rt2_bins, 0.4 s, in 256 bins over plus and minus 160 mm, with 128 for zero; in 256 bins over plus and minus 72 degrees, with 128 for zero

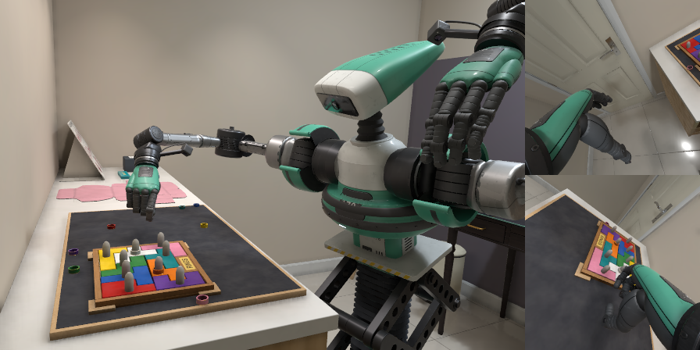R 516 -323 72, 1 0 -100, 47 88 1, 19, tips 17 23 106, 17 71 108, 6 44 74, -10 41 66, -21 39 59. L 402 348 308, 0 0 -100, -100 0 0, 96, tips 15 12 123, 21 -106 124, 4 -106 125, -13 -107 122, -28 -104 102. Base. Camera 902 573 348, -63 -76 -16, -77 63 4

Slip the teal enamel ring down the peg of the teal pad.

0 78 68 128 128 129 117 204 128 128 128 128 128 128 128 128 128 128 128 128 128 128 128 128 128 128 128 128 128 0 128 128 128 128 128 128 128 128 128 128 128 128 128 128 128 128 128 128
